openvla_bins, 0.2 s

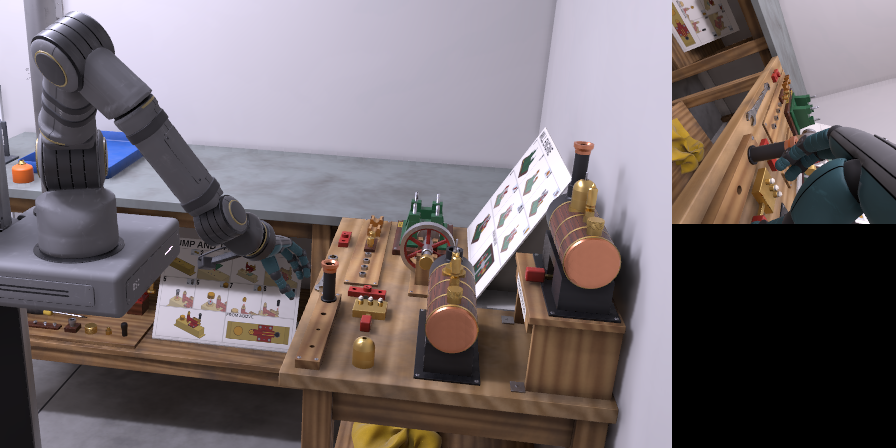R -68 101 1307, 44 83 35, 30 -50 81, 48, tips 13 10 104, 20 71 105, 5 71 105. Base. Camera 636, 4 -94 -34

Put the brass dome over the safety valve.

153 146 105 103 145 113 159 128 128 128 128 128 128 128 128 128 128 128 128
